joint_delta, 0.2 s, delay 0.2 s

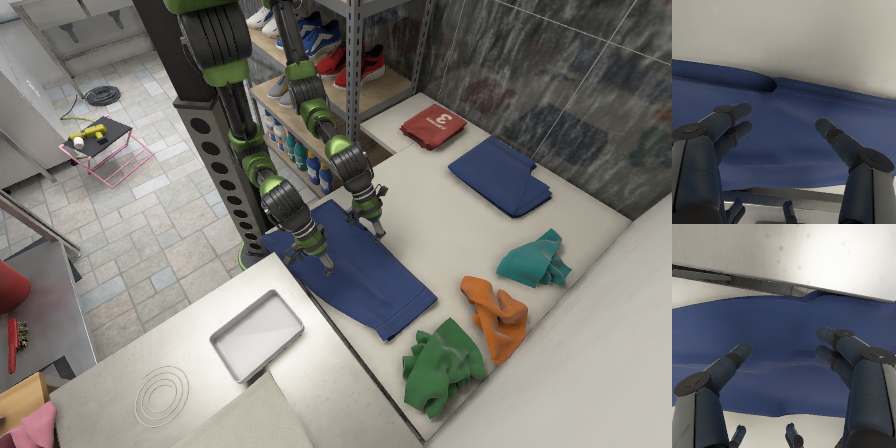R joints 55 -14 131 16 -79 157, 295 -478 932, 0 0 -100, -87 50 0, 69, tips 0 -44 145, 12 42 147, -12 42 147. L joints -61 37 63 -16 -63 -155, 424 -352 932, 0 -1 -100, 78 -63 0, 70, tips 0 44 145, 12 -43 147, -12 -43 147. Torso joints 669. Base. Camera 427 -872 1710, -10 56 -82, 99 14 -2

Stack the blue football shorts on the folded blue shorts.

R500487464503547485501t500501500i500500500m500500500 L499499457492542516501t500499501i500500500 B500500500
